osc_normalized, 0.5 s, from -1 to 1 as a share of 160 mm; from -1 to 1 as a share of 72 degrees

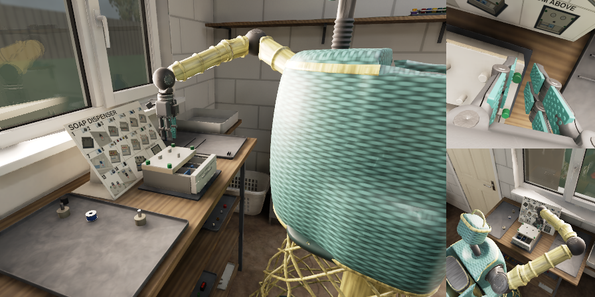R 679 22 1050, 0 1 -100, 27 -96 -1, 24. Base. Camera -110 729 1397, 54 -76 -37, -81 -58 -1

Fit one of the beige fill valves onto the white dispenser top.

[0.000, 0.000, 0.016, 0.000, 0.000, 0.000, 0.57, 0.000, 0.000, 0.009]
